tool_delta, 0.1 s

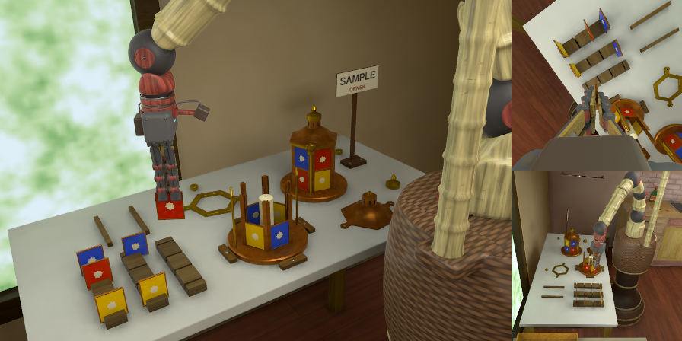R -196 444 842, -2 100 0, -3 -1 100, 3. Base. Camera 1444, -2 43 90, 100 5 0

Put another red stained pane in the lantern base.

R449524479499498521497 B500500500
